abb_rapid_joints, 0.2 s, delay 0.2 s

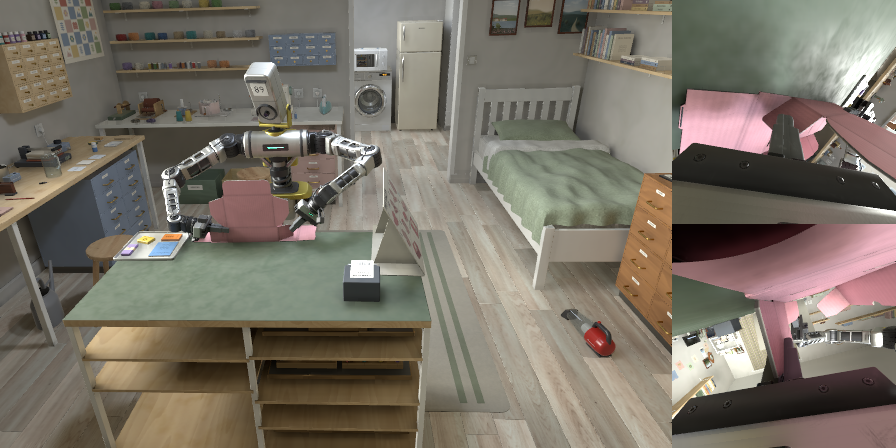R joints 56 55 -76 73 -17 68 -103, 480 -181 883, 4 99 -16, -100 5 6, 2. L joints 89 46 -107 94 -48 46 -145, 465 87 871, -2 -71 -70, 20 -69 69, 0. Torso joints 360. Base. Camera 2217 257 1704, -91 0 -42, 2 100 -3
T_ROB_R: MoveAbsJ [56.4,54.5,-76.2,72.8,-16.8,67.9,-103.1], vmax, fine, tool0;
T_ROB_R: g_MoveTo 2.5;
T_ROB_L: MoveAbsJ [89.0,46.3,-106.7,93.6,-48.4,45.5,-145.2], vmax, fine, tool0;
T_ROB_L: g_MoveTo 0.0;
Set_torso [360.4];
Set_base [0.0,0.0,0.0];

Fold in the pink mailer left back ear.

T_ROB_R: MoveAbsJ [56.2,54.6,-76.5,72.6,-17.1,67.4,-103.0], vmax, fine, tool0;
T_ROB_R: g_MoveTo 0.0;
T_ROB_L: MoveAbsJ [91.5,47.0,-110.9,106.5,-63.8,31.9,-143.1], vmax, fine, tool0;
